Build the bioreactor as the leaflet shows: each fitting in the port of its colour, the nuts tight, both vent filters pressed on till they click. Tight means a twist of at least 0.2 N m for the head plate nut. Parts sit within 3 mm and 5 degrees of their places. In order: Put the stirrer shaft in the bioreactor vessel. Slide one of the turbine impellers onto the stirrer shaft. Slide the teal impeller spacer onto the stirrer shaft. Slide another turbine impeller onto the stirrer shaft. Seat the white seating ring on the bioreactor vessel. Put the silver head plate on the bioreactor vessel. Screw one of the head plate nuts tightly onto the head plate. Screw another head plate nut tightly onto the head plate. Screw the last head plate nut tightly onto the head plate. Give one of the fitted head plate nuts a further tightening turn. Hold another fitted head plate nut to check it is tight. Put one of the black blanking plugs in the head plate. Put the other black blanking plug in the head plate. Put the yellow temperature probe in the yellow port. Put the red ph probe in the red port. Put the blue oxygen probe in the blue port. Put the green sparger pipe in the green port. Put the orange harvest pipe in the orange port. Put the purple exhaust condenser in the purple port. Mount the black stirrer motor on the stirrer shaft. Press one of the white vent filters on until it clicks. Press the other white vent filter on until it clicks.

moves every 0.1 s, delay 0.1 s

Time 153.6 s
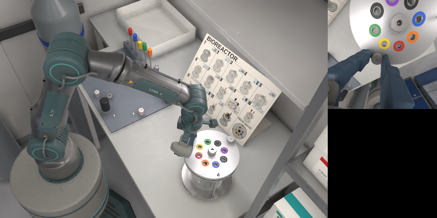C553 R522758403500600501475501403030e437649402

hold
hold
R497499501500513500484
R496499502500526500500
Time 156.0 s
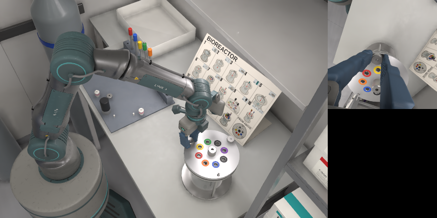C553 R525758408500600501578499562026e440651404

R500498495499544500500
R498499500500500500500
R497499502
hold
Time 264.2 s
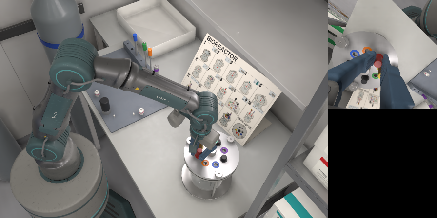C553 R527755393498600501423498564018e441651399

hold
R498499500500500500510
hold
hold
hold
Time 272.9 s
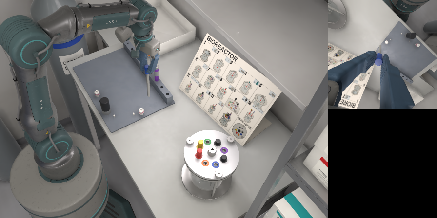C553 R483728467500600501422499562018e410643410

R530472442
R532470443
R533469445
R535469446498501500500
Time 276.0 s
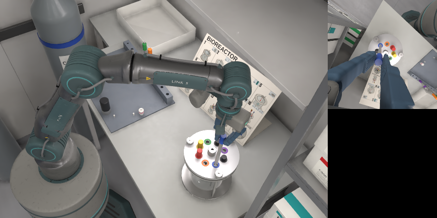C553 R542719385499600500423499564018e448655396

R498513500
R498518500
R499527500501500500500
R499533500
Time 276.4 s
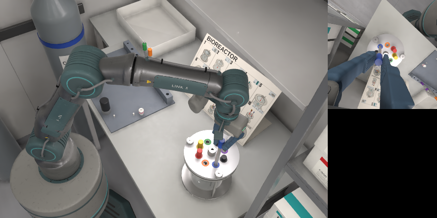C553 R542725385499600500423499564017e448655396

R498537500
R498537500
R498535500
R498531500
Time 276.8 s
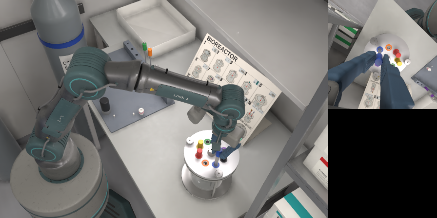C553 R542740385499600501424499564017e450656396

R498526500
R498521500
R498515500
R499510500
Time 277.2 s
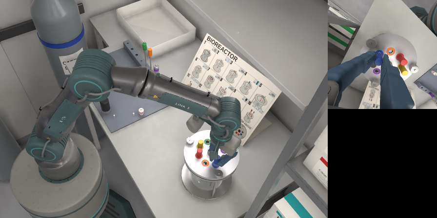C553 R542752385499600501424499565018e452657396

R498505500
hold
hold
R498499500500500500510
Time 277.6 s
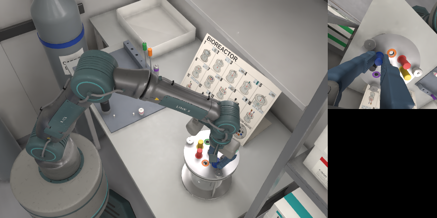C553 R542755385499600501424499565017e453658395

R498499500500500500507
hold
R499498500
R499496500
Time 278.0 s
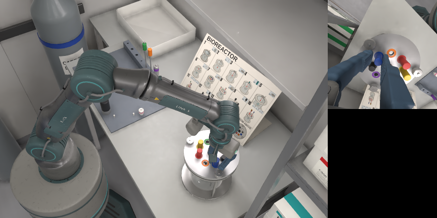C553 R542755385499600501424499564025e453658395

R498488500
R497479502
R494472508
R491471517500503500500
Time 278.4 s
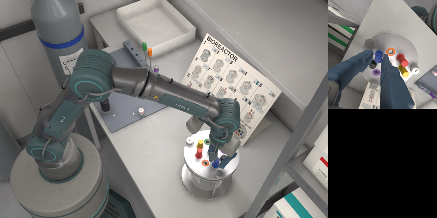C553 R542751386499600501424499565025e452657396

R484476534500508500500
R476485551500514500500
R471492562500520500500
R470495564500523500500
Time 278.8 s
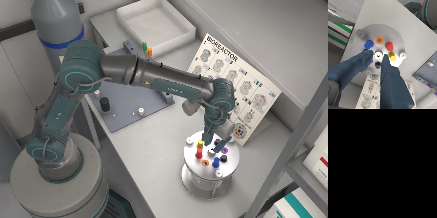C553 R536743398499600501431499572025e444653401

R470496564500524500500
R470495565501524500500
R470494566501524500500
R470493565501524500500
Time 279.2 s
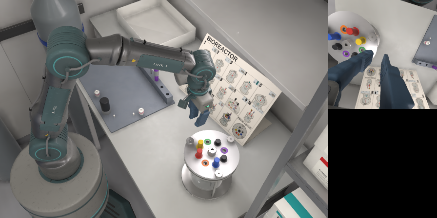C553 R525741425500600500458500591025e435649408

R470494565501525500500
R471495566501525500500
R471498566501524500500
R471500566501524500500
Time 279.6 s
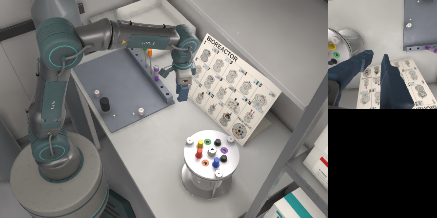C553 R513739451500600500491500600025e429648415

R472502566501524500500
R472504567501524500500
R472506567501524500500
R472507567501525500500
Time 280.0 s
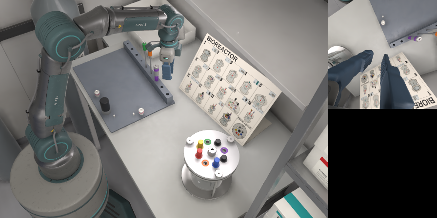C553 R503740478500600499524500597025e429649424

R473508566501525500500
R473508566501524500500
R474509566502524500500
R474509566502523500500
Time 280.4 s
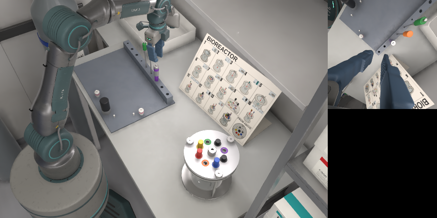C553 R492743505500600499556501583025e430654437

R475510562501520500500
R477509556501515500500
R483507542501509500500
R489504528
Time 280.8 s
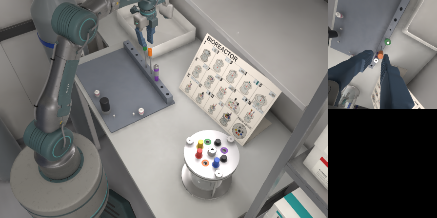C553 R482747530500600499577501564025e431662452

R496502513501501500500
hold
R500499499
hold
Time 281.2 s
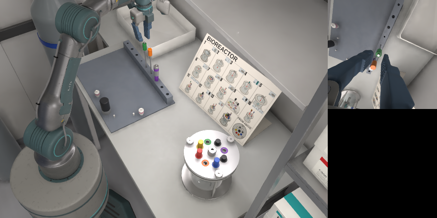C553 R480749538500600499579500561025e432665457

hold
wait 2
R501499498
hold
hold
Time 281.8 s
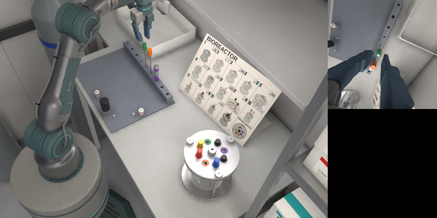C553 R480749537500600500579500562025e432665457

R500499499
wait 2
R498506499500500500503
R498514498
R498523498
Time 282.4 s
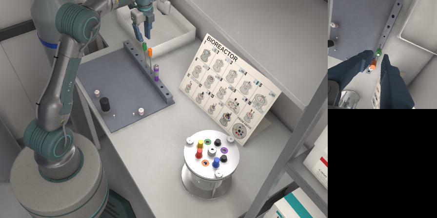C553 R480749537500600500579500562025e432665457

R499525498
R499522499
R499515499
hold
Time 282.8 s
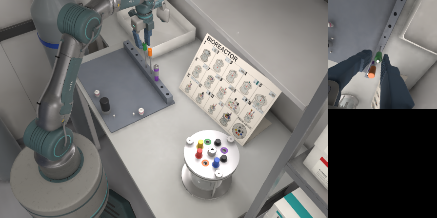C553 R480759537500600500579500562028e433667459

R499501499
hold
R500499499
hold
R500499499501500500481
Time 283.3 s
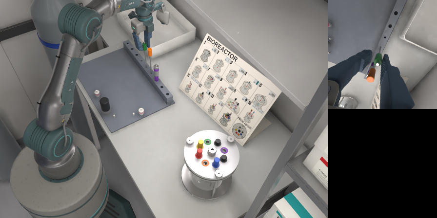C553 R480761537500600500579500562028e433667459

hold
hold
hold
hold
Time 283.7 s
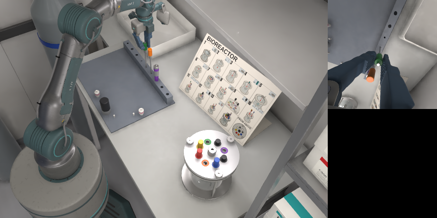C553 R480761537500600501579499562017e433667459

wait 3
R499498499
hold
hold
R499489499
R499479499
R499470498
R499469498
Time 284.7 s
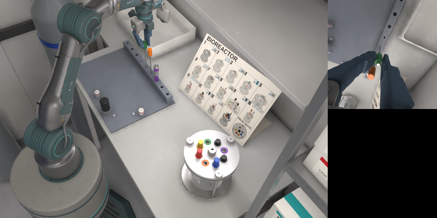C553 R480758537500600501579500562017e432666458

R499473496
R499480491499501500500
R499485476499503500500
R498485460500507500500
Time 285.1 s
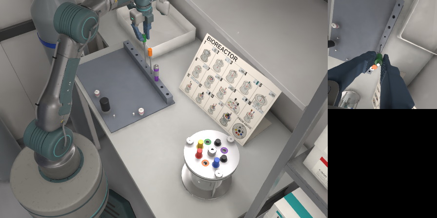C553 R479748536500600500579500561017e431664456

R497485443500515500500
R497485433500522500500
R498485429499525500500
R501485428499527500500
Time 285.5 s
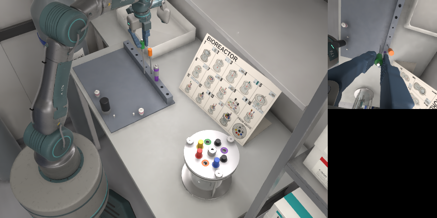C553 R478742516500600501589499545017e425653440

R505483429499527500500
R510481430499527500500
R516477432499527500500
R521476434498528500500
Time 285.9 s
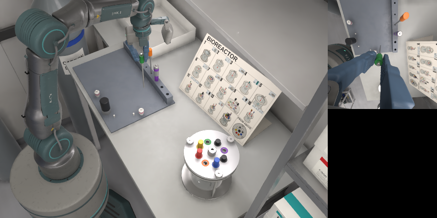C553 R480736488500600501600499510017e416645420

R526474436498528500500
R529474438498527500500
R532472440499527500500
R535471442499527500500
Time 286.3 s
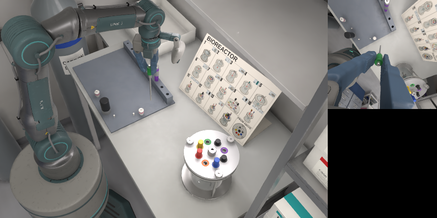C553 R489726462500600501596500472017e412643410

R538472443499528500500
R540474444498528500500
R543478445498528499500
R545481446498527499500
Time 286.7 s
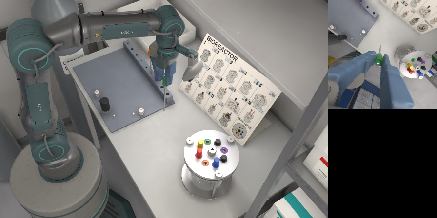C553 R504716439499600501578501438017e415643407

R548486447499527500500
R551490449499526500500
R551496454499523499500
R547500460499518499500
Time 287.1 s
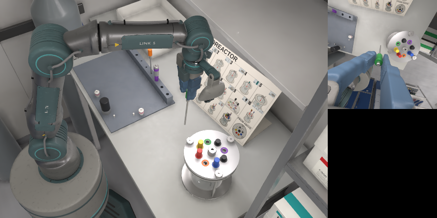C553 R523710418499600501550501413017e429647406

R536502471499511499500
R525503482
R512501492499501499500
hold
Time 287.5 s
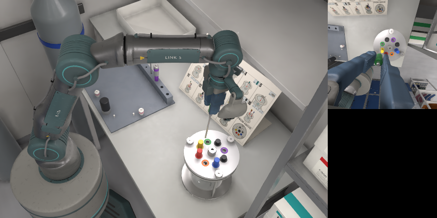C553 R539711405499600500534500406017e444652403

hold
hold
hold
hold
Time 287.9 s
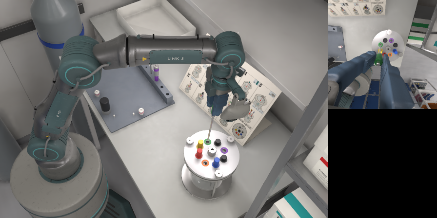C553 R540711405500600500534500406017e445653403

R498499500
hold
R498499500
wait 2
R498505500
R497511500501500499500
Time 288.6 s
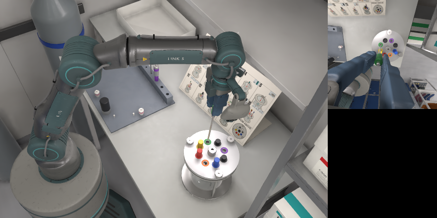C553 R540711405500600500534500406017e445653403

R497514499
R498512499
R498513500
R498516500
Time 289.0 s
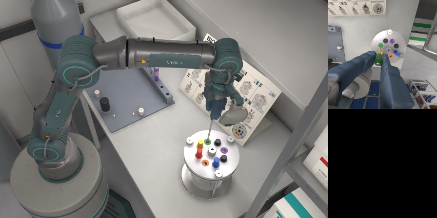C553 R539716405501600501534500406017e444652403

R498523500
R498531500
R499535500
R499536500
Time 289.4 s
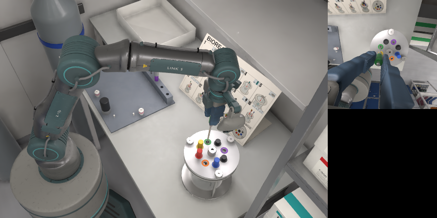C553 R539726405501600501534500406017e444653403

R498535500
R498535500
R498532500
R498529500
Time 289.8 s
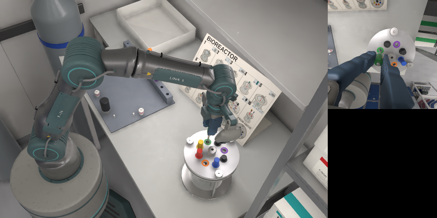C553 R540741405501600501534500406017e447654403

R498524500
R499519500
R499514500
R499511500
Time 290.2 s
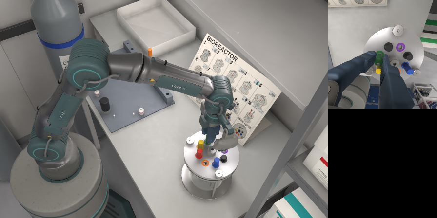C553 R539752405501600500534500406017e449655403

R498505500
R498501500500500499500
hold
hold
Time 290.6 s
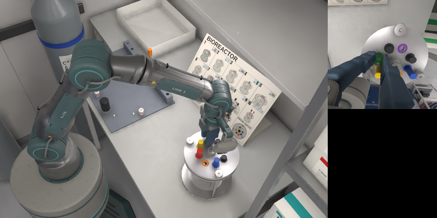C553 R539755405501600500534500406017e450656403

R499498500500500500511
hold
hold
hold
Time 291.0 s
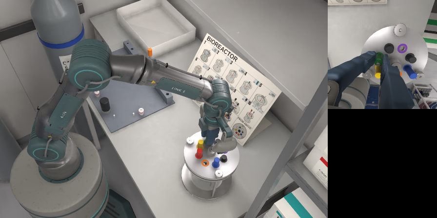C553 R539755405501600500534499406017e450656403

hold
R498499500
R498497500
R499489499
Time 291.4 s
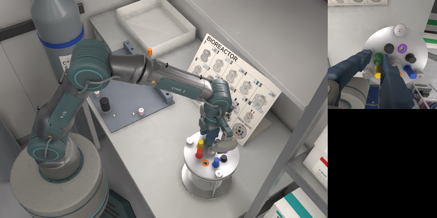C553 R540755405501600500534499406028e450656403

R499478499
R497469502
R493467509500498500500
R484474526500494501500
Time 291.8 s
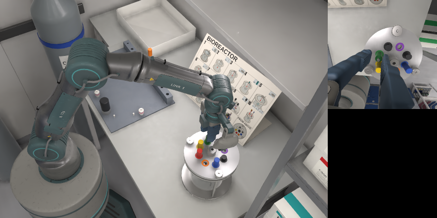C553 R539748405501600500534500406028e448654403

R475485542499489503500
R468494555498485504500
R466499560498481504500
R464501562498479504500
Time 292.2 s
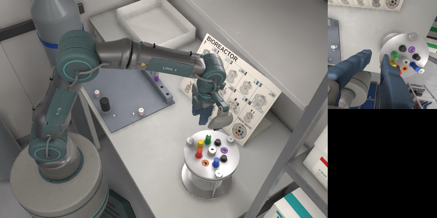C553 R531742420499600498547499411028e441651408

R464502562498479505500
R465501562497479505500
R466501562497479504500
R466501563497479503500
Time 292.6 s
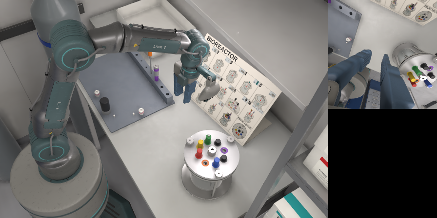C553 R518742445494600493570499429028e437651417

R466502564497480503500
R468503564497479503500
R470504564496479503500
R471504565496479503500
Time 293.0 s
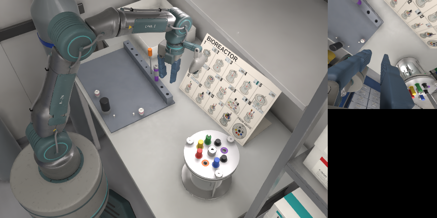C553 R505744471493599485588499452028e435652428

R473504566496480503500
R475505566496480502500
R476506566496480501500
R478506563497482501500
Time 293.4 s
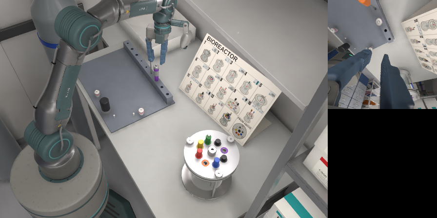C553 R495745498496597477598499479028e436659444

R482506557498485501500
R487505542499491500500
R491503528
R496500512
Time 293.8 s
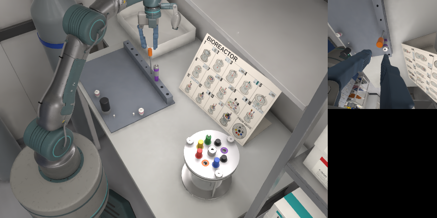C553 R488748521500596472600500500028e436669460

R499499503
hold
hold
hold
